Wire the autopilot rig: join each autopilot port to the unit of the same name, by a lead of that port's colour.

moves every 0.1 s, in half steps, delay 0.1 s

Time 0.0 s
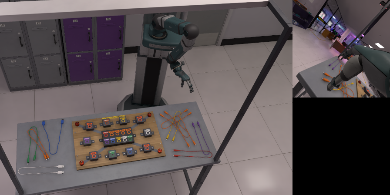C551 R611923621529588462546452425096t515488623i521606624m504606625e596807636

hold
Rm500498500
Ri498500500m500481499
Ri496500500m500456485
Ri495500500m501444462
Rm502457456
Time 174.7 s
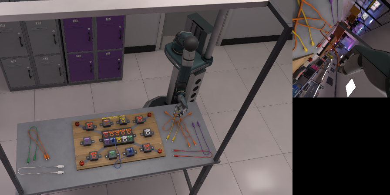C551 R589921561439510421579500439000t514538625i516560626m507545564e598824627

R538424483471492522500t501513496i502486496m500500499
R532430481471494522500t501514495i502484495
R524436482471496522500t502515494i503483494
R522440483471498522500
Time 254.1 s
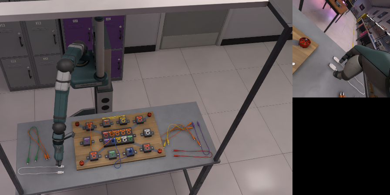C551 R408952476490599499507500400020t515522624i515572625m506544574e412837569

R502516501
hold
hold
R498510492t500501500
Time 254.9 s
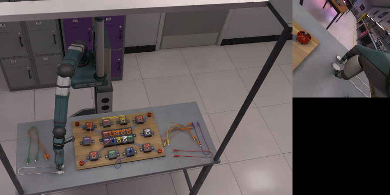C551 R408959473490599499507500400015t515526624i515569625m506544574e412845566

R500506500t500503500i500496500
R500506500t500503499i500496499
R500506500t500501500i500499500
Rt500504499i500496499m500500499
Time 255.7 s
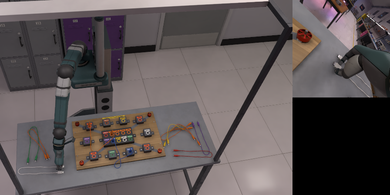C551 R408960473490599499507499400005t515532623i516561624m506543572e412847566

Rm500500497
Rt501509498i501492498m500500497
Rm500500497
R498502499500506496500t501510498m500500497
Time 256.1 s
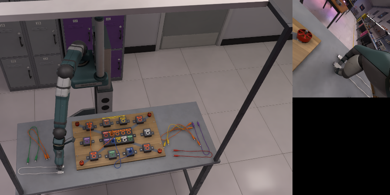C551 R408960473490599498507499400004t515533624i516561624m507544568e412847566

R496500495501520487500
R495498493500530479500i501491497m500500497
R493498491497532477500
R493498491497532477500
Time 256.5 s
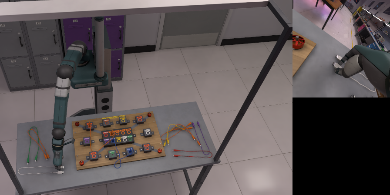C551 R408960472500600500492500400004t515533624i516561625m507544565e411847566

R494500494497532477500t501507498i501494498m500501498
R494500494494532478500t501504499i501497500m500501499
R493500496493532477500m500501501
R493500496492530479500m500500502
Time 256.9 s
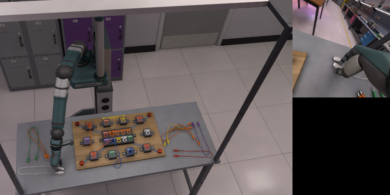C551 R407960471516599494469500405005t515533624i516561625m507545563e410848566

R493502496490530478500i500496499m500500502
R493504496488530477500
R492502498487528479500
R491502499485528478500
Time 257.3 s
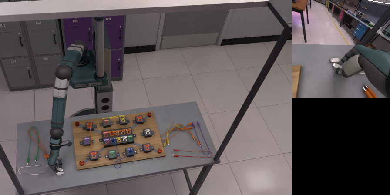C551 R407960469530594482449500414005t515533624i516561625m507545565e409848566

R493504500484528477500i501495499m500500501
R493504500481526477500t501505498i501494498
R493506500481524477500t501507498i501493498m500500499
R495506501478522478500t501508497i501492497
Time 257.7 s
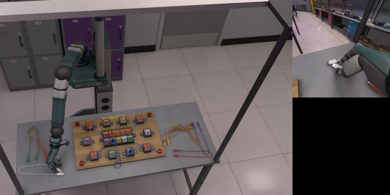C551 R405960468540584464433499425005t515532624i516561625m507545565e408849566

R495506501476522477500t501510497i501492497m500500498
R495508501474520478500t501511497i501491497
R495508501474518478500
R495510504473516479500
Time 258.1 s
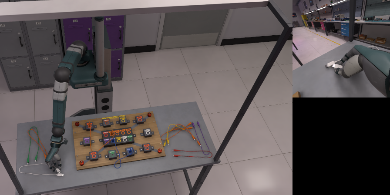C551 R405960468546569444423499436004t516533624i516560625m507545564e407852565

R495512504471514478500m500501499
R496514502469514477500
R496514502468512479500
R496512502475508483500
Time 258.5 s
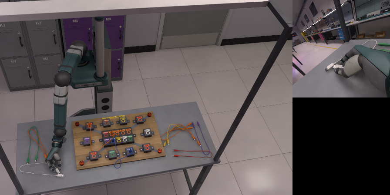C551 R404961468549548427417500445005t516533624i516560625m507545563e407859563

hold
hold
R500506500
hold
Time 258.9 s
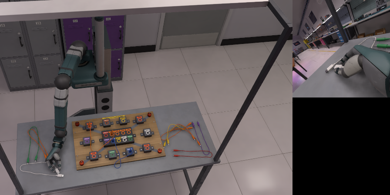C551 R404961468549539422415500447005t517533624i516560625m507546563e406864563

hold
Rt500505499i501495499
Rt501500500i500500501
Rt500498500i500502500
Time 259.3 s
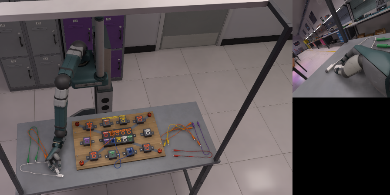C551 R404962468549539422415500447006t517532624i516560625m507546563e406865563

Rt500498500i500503500
hold
Ri499502500
Ri499502500
hold
Ri499502500
hold
Ri499503501
Rt498504500i499500501m499498512
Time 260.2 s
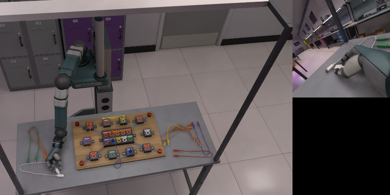C551 R404962468549539422415500447008t517530624i516562624m507545563e407865563

hold
Rt498504500i499498501
Rt499504499i500498500
Rt500509498i501493498m500500499
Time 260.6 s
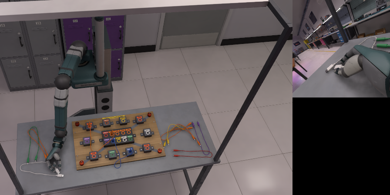C551 R404961468549538422415500447005t516532625i516561626m506543574e407865563

Rt500514496i502488496m500500497
hold
Rm500500497
Rm500500497
Rm500500497
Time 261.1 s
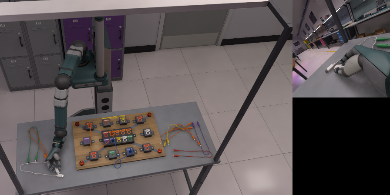C551 R404962468549539422415500447004t517533625i516561625m506543571e406865563

hold
R500492500497500501500t500514496m500500497
R499468502496500500500i502488496m500500497
R494440503488504493500t500512497i501489497m500500497
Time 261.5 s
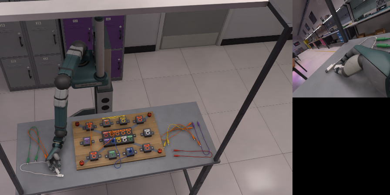C551 R404961468549538422415500447004t516533624i516561625m506544568e406865563

R489422507478506487500t500508498i500493498m500500497
R488414509471506483500t500507498i500494498m500501498
R485408510469506482500
R482402510468506484500t500508497i501492497
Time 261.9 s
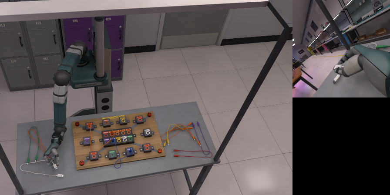C551 R402946469549523416413500450004t516534625i515561626m506544564e406857564

R481400509471504486500t500510497i501490497
R481400509476504486500t501511497i502489497m500501499
R481398509476502486500t501512496i502488496
R482400510473502487500t501511497i502489497
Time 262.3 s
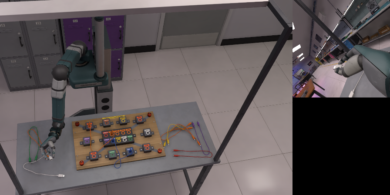C551 R398924471547500412412500453004t515534624i515561625m506545564e404847567

R483400509471500486500t501509497i502491497
R485402505470498485500t501508498i501492498
R489402503468498484500t501506498i501493498
R492408502467494481500t501508498i501492498
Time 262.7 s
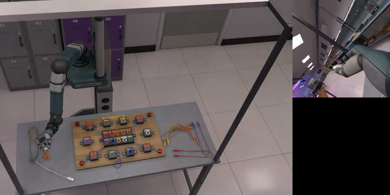C551 R394902473545478414411500454005t515534624i516561625m506545563e403838570

R493412500465492480500t501510497i501490497
R494420499467490481500t500511497i501489497
R495424497468490479500t501512496i502488496
R497428498471488478500t501511497i502489497
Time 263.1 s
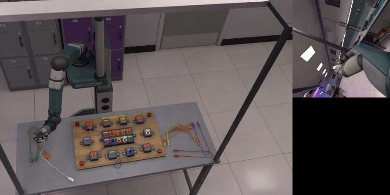C551 R393883473544452424414501449005t516534624i515561625m506545563e404835572

R499432497471486478500t501507498i501493498
R499432497471484478500t500506498i500494498m500499501
R500430496471482478500
R500420496473482482500m500499502
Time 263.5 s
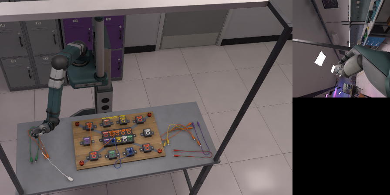C551 R392867473542431441420503440005t516534624i516562625m506545563e404834572

R500408496475484483500
R499400497480486486500
R501396498487490490500
R500394500493494496500
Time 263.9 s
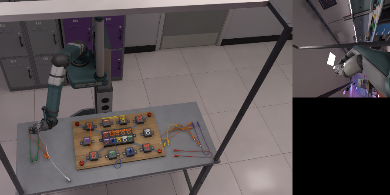C551 R392848473539417460428500430004t515533624i515562625m506544565e405830574

R499398502
R499414502500500500500
R499440502
R500466500
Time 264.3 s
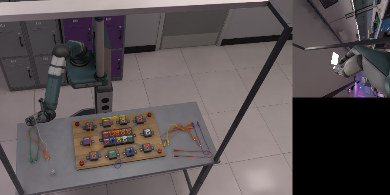C551 R392827473538415463430500428004t515533624i515562625m506544565e406820581

R498486499
hold
R499500502
hold
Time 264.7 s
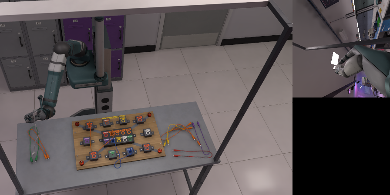C551 R392823473538415463430500429004t515533624i515562625m506544565e407818582

hold
hold
hold
hold
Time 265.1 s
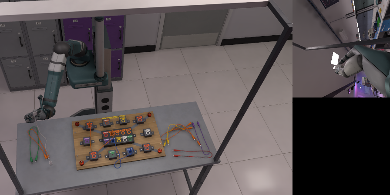C551 R392823473538415463430500429004t515533624i515562625m506544565e407818582

hold
hold
hold
hold
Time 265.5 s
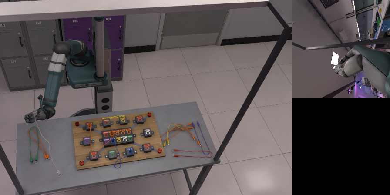C551 R392823473538415463430500429004t515533624i515562625m506544565e407818582

hold
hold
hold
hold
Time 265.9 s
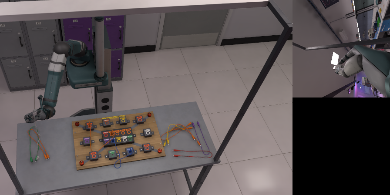C551 R392823473538415463430500429004t515533624i515562625m506544565e407818582

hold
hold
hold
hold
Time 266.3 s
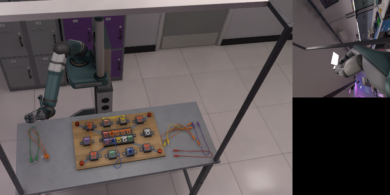C551 R392823473538415463430500429004t515533624i515562625m506544565e407818582

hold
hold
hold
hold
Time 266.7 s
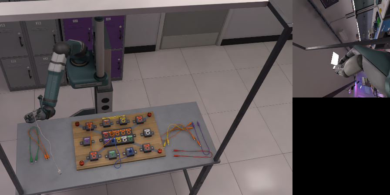C551 R392823473538415463430500429004t515533624i515562625m506544565e407818582

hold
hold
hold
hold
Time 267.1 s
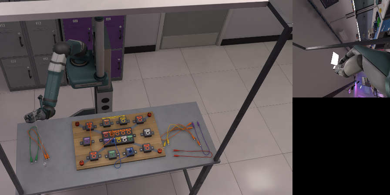C551 R392823473538415463430500429004t515533624i515562625m506544565e407818582

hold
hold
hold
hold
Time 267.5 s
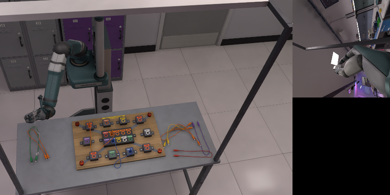C551 R392823473538415463430500429004t515533624i515562625m506544565e407818582

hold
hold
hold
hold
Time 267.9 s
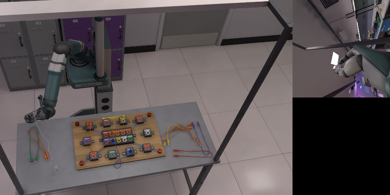C551 R392823473538415463430500429004t515533624i515562625m506544565e407818582

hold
Rt501506499
hold
hold
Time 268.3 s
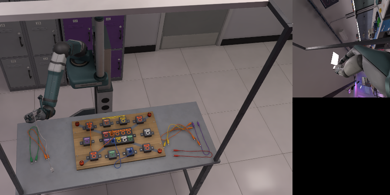C551 R392823473538415463430500429004t515533624i515562625m506544565e407818582

hold
hold
hold
hold
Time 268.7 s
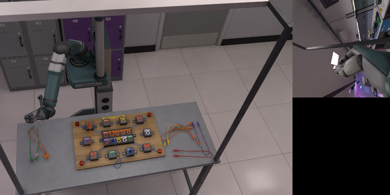C551 R392823473538415463430500429005t516533625i515561625m506544565e407818582

hold
hold
hold
hold
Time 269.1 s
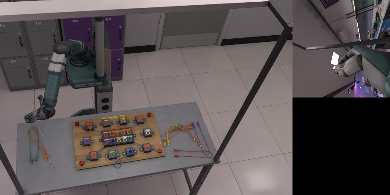C551 R392823473538415463430500429005t516533625i515561625m506544565e407818582

hold
hold
hold
hold
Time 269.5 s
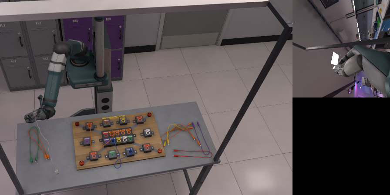C551 R392823473538415463430500429005t516533625i515561625m506544565e407818582

hold
hold
hold
hold
